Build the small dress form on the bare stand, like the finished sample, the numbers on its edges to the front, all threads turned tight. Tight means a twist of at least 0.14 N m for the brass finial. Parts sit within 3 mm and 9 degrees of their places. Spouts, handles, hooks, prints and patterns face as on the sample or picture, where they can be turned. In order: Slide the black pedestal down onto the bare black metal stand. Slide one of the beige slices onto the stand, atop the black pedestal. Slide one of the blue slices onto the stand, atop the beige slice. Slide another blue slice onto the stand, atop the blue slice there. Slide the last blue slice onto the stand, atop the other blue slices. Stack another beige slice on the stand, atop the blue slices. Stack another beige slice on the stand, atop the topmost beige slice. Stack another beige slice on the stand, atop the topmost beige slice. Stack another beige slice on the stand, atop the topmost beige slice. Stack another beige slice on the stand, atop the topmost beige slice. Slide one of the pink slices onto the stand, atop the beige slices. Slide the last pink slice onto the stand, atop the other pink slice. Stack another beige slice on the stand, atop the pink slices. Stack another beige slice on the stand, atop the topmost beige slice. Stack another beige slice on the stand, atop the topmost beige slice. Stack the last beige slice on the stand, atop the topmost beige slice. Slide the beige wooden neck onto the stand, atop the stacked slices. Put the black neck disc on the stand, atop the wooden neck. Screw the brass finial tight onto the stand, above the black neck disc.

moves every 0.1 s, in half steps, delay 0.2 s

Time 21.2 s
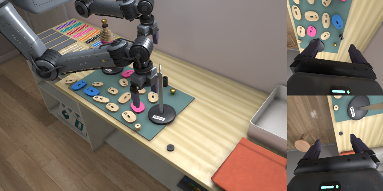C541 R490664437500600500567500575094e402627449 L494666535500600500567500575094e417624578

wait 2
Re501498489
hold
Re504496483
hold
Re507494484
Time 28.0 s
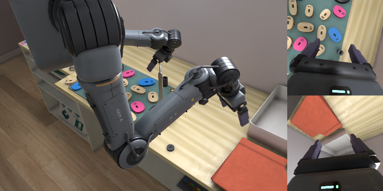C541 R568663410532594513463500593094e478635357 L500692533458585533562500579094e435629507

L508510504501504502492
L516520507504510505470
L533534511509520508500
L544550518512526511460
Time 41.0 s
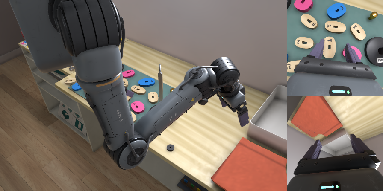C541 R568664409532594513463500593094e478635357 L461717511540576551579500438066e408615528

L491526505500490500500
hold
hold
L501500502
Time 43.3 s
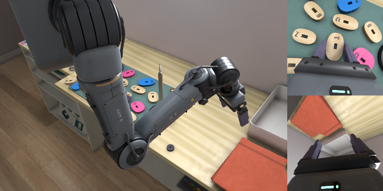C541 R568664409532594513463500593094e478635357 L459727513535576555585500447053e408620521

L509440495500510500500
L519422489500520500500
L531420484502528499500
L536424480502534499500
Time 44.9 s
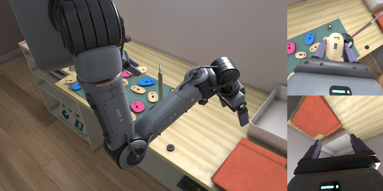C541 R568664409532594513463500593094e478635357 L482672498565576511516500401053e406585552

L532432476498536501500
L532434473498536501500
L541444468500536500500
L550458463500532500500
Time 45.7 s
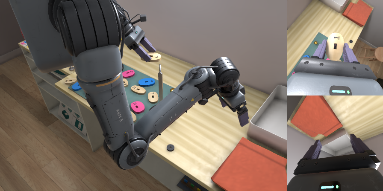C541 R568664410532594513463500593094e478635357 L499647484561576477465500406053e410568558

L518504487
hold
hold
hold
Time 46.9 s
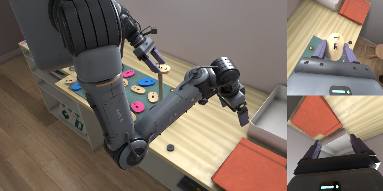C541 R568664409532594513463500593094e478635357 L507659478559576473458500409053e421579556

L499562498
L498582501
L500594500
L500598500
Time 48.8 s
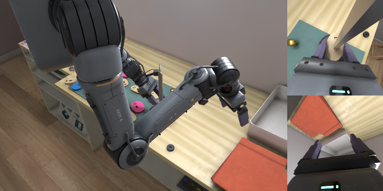C541 R568664409532594513463500593094e478635357 L507710478560575473458500409058e430605541

L493496504
L479490510
L456482522501500502500
L431474532502502506500
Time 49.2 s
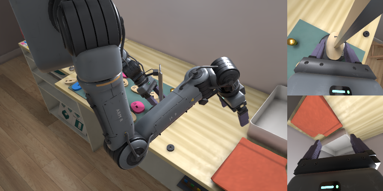C541 R568663409532594513463500593094e478635357 L506710479560575473458500409061e430605541

L416480543506502513503
L412498545512504524500
L414510544516506531500
L417514544516506534500
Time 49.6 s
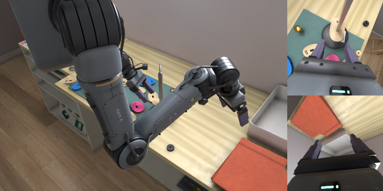C541 R568664410532594513463500593094e478635357 L490706487553581475457500410061e422597547

L415516545516504534500
L414516547518504534500
L414514544518506534500
L415514545518506534500
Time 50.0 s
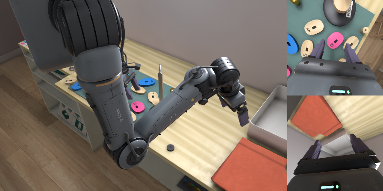C541 R568664410532594513463500593094e478635357 L471709496530594484454500411064e417589551

L415512545518506534504
L414512547520506533500
L414512547520504533505e513502500
L414512547520504533500
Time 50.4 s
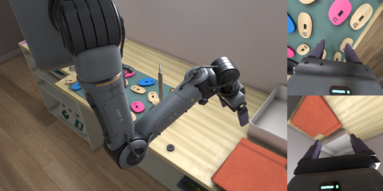C541 R568664409532594513463500593094e478635357 L452711506505600497450500414064e417586553

L417510547520506533506
L415510545520506533500
R500500500 L415508545521504532500
L417508547521504532500
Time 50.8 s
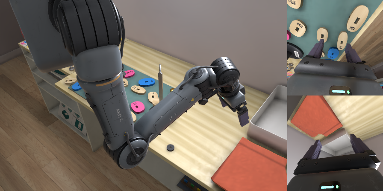C541 R568663410532594513463500593094e478635357 L435713515484598510447500415070e419587552

L420514544521506532500
L424524540520506530503
L444532529514504522500
L467536517508502512500
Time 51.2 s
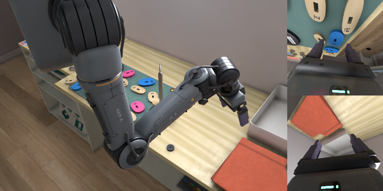C541 R568664410532594513463500593094e478635357 L415716527460587528443500418073e421593549

L488528508504500505500
hold
hold
L500500500
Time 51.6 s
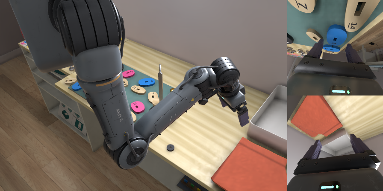C541 R568663409532594513463500593094e478635357 L409723530453582533442500418073e425601544

hold
L500506500
L500518500
L500524497502500499500
L500522497
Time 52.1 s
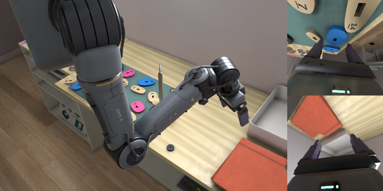C541 R568663410532594513463500593094e478635357 L409723530453582533442500418073e425601544

L500516500
hold
hold
L500500500500500500460
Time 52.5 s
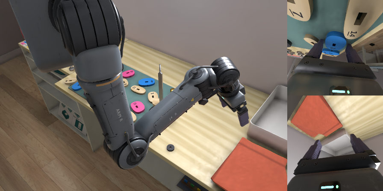C541 R568663409532594513463500593094e478635357 L409728530454582534442501418073e426604542

L500500500500500500460
L500500500500500500460
hold
L500500500500500500460
L500500500500500500490
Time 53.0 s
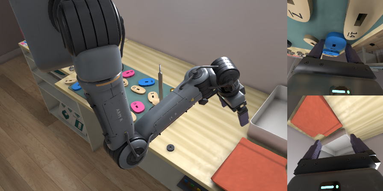C541 R568663409532594513463500593094e478635357 L409728530454582534442501418062e426604541

L500496500500500500490
L500482500500500500490
L502464499500496500500
L510448494500486500500
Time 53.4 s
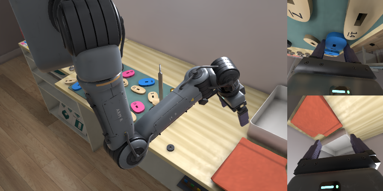C541 R568663409532594513463500593094e478635357 L409728530454582534442501418059e426604542

L521442488500476500500
L527452482501468502500
L527462480500462503500
L530468477498462501500
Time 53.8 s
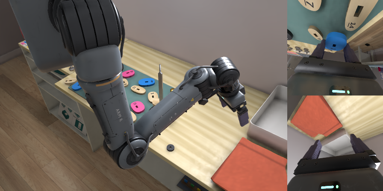C541 R568664410532594513463500593094e478635357 L411717528451582529450501413059e424598546

L530468477500462500500
L530470477500462500500
L530470477500462500500
L532468479500460500500
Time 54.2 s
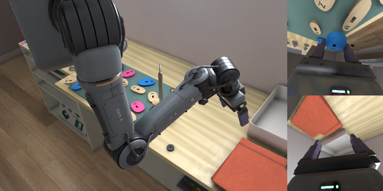C541 R568663410532594513463500593094e478635357 L417710523445582514477501403059e425595548

L533468477498460501500
L533470477498462501500e508480512
L533470477500462500500e510474515
L534468479500462500500e503474513
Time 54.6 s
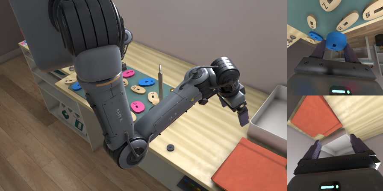C541 R568663409532594513463500593094e478635357 L424703519443582499503501400059e424592550

L534468479500462500500
L534470479500462500500
L533470477499462498500
L534470479499462498500
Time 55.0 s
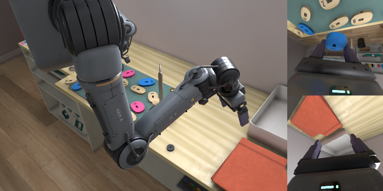C541 R568663410532594513463500593094e478635357 L432696514447582481535501406059e425587553

L536468477498462501500
L536468477498462501500
L536468477500462500500
L536470480500462500500
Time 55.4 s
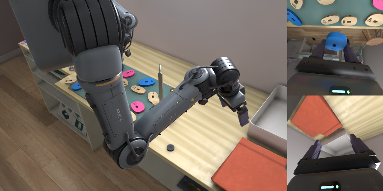C541 R568664410532594513463500593094e478635357 L439690509454582467558500418059e422583554

L537470479499462498500
L537468479499460498500
L537468482500460500500
L537470482500462500500
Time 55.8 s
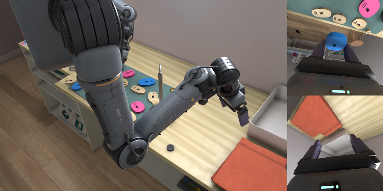C541 R568663410532594513463500593094e478635357 L448682504467582454581500441059e418579556

L539470481499462498500
L539468481499462498500
L537468482500462500500
L537468482500462500500
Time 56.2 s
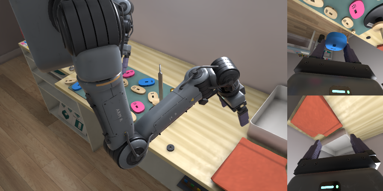C541 R568663409532594513463500593094e478635357 L456675500482582446595500468059e413574557

L537468482498462501500
L538468483499462498500
L540470485499462498500
L538470483500462500500
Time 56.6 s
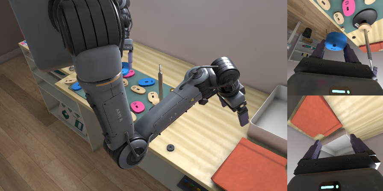C541 R568664410532594513463500593094e478635357 L465668496498582443600500497059e408569557

L538468483500462500500
L538468483499462498500
L538468486499462498500
L538468486500462500500
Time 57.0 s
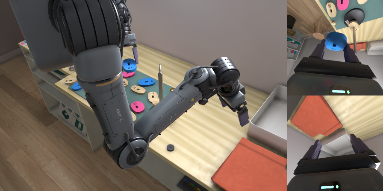C541 R568663410532594513463500593094e478635357 L473661492515582445597500526059e405565557

L538470486500462500500
L537470487500462500500
L535470486500462500500
L540474485500462500500
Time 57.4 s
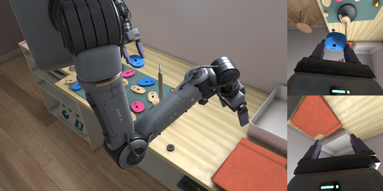C541 R568663410532594513463500593094e478635357 L482654489530582451585500553059e403563557

L543478482499464498500
L547484481499468498500
L549490480500470500500
L555500475500470500500
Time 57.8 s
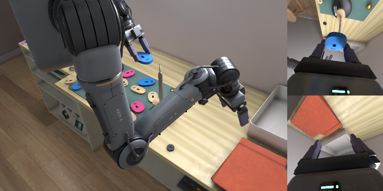C541 R568664410532594513463500593094e478635357 L490648486543582462567500575059e405565557

L556506474500472500500
L550508476500478500500
L538506483500484500500
L519504492
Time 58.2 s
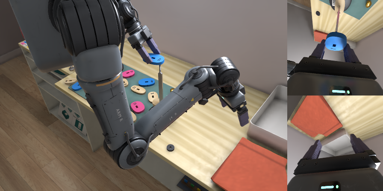C541 R568664409532594512463500593094e478635357 L502648481550582472548500588059e416577556

hold
L500500500
hold
hold
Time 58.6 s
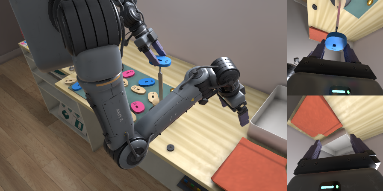C541 R568663410532594513463500593094e478635357 L507649479552582476542500591059e421583554

L497510500
L497520500501498502500
L498528501
L500536500
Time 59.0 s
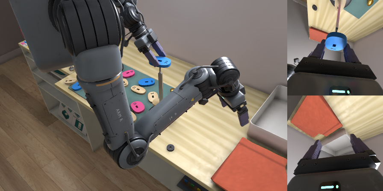C541 R568664410532594513463500593094e478635357 L507651479552582476542500591059e421583554

L500548500e495512497
L500554500
L500546500
L497542500
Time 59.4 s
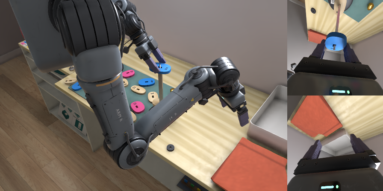C541 R568664409532594513463500593094e478635357 L507660479552582477541500591059e421586553

L500556500
L500578500
L500590500
L498594501
